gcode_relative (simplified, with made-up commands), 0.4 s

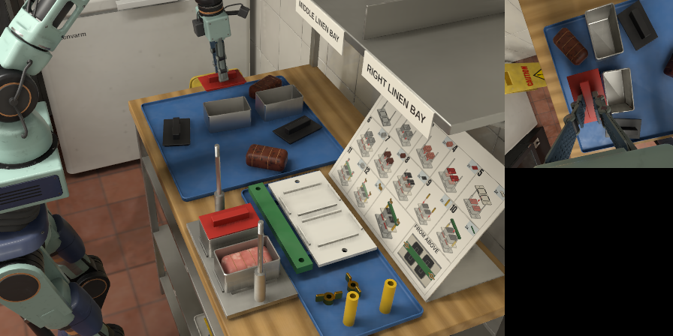R 562 247 121, 11 0 -99, -1 -100 0, 17. Base. Camera 102 -1122 970, 29 72 -64, 93 -37 0

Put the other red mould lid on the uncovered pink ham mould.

G91 G1 X-9.9 Y-104.0 Z30.4 A0.0 B0.0 C0.0 S11.5
